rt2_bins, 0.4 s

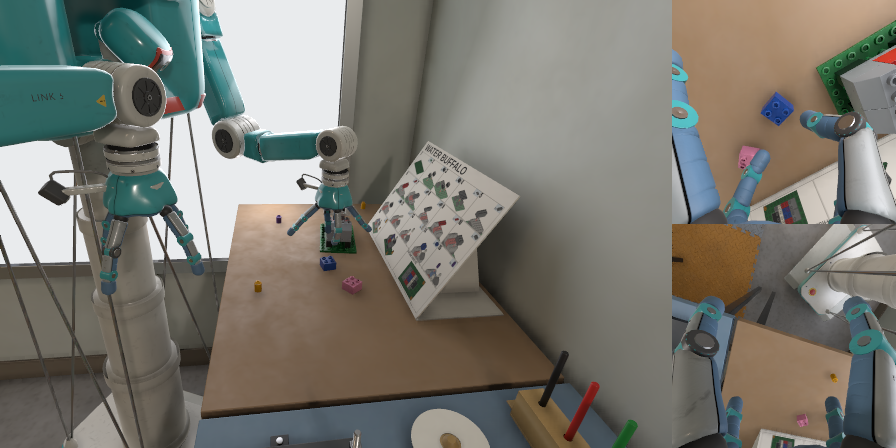R 273 -200 203, 0 1 -100, 0 100 1, 126, tips 0 -73 123, 72 0 123, 0 72 123, -72 0 123. L 422 192 84, 0 -1 -100, -52 85 -1, 43, tips 0 28 123, 96 0 108, 0 -28 123, -92 0 112. Base. Camera 624 -567 478, -22 88 -42, 96 27 6

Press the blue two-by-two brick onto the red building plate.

0 128 128 128 128 128 128 0 128 128 128 128 128 128 128 128 128 128 128 128 128 122 112 128 129 143 166 128 128 128 128 128 128 128 128 128 128 128 128 128 128 128
